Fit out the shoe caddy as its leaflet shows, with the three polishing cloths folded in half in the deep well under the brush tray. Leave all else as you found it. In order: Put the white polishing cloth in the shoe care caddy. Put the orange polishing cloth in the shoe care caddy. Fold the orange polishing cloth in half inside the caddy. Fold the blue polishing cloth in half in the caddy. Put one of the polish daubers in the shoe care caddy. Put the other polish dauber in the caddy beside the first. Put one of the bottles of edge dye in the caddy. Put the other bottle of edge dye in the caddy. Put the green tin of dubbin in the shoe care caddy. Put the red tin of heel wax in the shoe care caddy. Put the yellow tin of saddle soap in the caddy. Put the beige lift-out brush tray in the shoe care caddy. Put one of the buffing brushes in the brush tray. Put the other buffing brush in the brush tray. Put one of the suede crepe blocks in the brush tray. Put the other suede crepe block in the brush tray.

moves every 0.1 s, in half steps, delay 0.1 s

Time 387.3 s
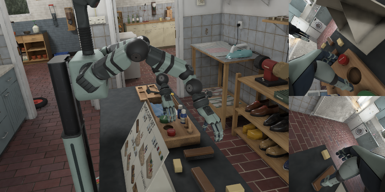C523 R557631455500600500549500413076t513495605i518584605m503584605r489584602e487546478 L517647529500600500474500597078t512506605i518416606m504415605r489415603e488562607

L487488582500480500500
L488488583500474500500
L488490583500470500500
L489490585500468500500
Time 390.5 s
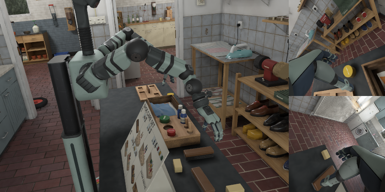C523 R557631455501600500549500413076t513495605i518584605m503584605r489584602e487546478 L529646651500600500419500441078t512506605i518416606m504415605r489415603e463555664

L512526533500484500500
L511526531500486500500
L509524527500488500500
L508520523500488500500
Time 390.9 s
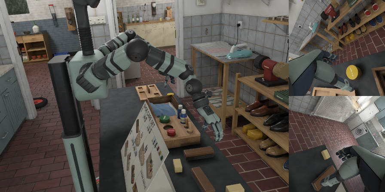C523 R557631455500600500549500413076t513495605i518584605m503584605r489584602e487546478 L532651658500600500426500433078t512506605i518416606m504415605r489415603e466559663

L504514516
L501508510501496499500
hold
hold
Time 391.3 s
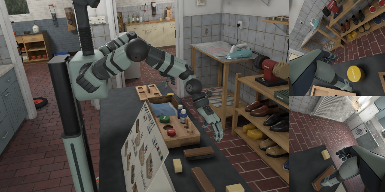C523 R557631455500600500549500413076t513495605i518584605m503584605r489584602e487546478 L533655662500600500431500428078t512506605i518416606m504415605r489415603e468561662

hold
hold
hold
L500498497
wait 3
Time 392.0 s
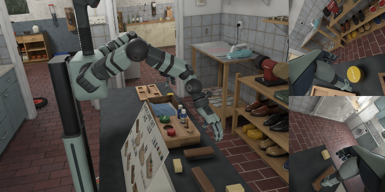C523 R557631455501600500549500413076t513495605i518584605m503584605r489584602e487546478 L534654662500600500431500428078t512506605i518416606m504415605r489415603e468561661

L497502500
L497508500
L497514500
L497520500
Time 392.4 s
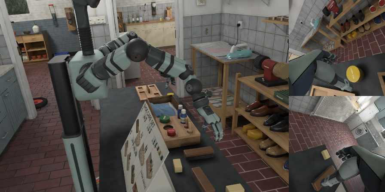C523 R557631455501600500549500413076t513495605i518584605m503584605r489584602e487546478 L534656662500600500431500428078t512506605i518416606m504415605r489415603e469562661

L497528500
L497532500
L499530501
L499530501
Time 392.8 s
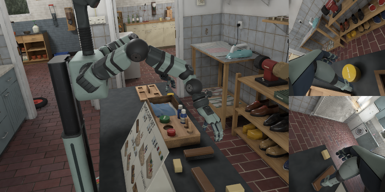C523 R557631455500600500549500413076t513495605i518584605m503584605r489584602e487546478 L534662662500600500431500428078t512506605i518416606m504415605r489415603e470565661

L497528500
L497524500
L497524500
L497522500
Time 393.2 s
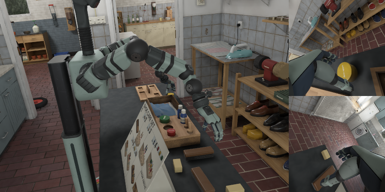C523 R557631455500600500549500413076t513495605i518584605m503584605r489584602e487546478 L534668662500600500431500428078t512506605i518416606m504415605r489415603e472569660

L497518500
L500514500
L497510500
L497506500
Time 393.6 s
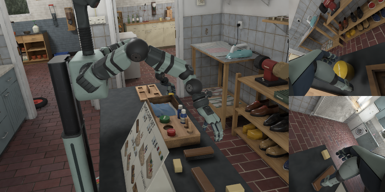C523 R557631455500600500549500413076t513495605i518584605m503584605r489584602e487546478 L534673662500600500431500428078t512506605i518416606m504415605r489415603e474572659

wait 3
Lt500497500i500503500m500503500r500502499
Lt500496500i500505500m500504500r500503499
Lt500496500m500504500r500504500
Lt500497500i500504500m500505500r500505500
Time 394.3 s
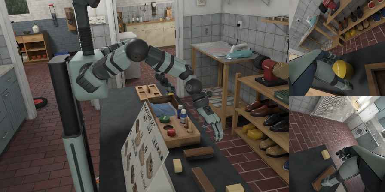C523 R557631455501600500549500413076t513495605i518584605m503584605r489584602e487546478 L534673662500600500431500428075t513504605i518417606m504417605r489416602e474573659

Lt500496500i500504500m500505500r500506500
Li500504500m500505500
Lt500497500i500504500m500505500r500505500
Lt500497500i500504500m500505500r500505500
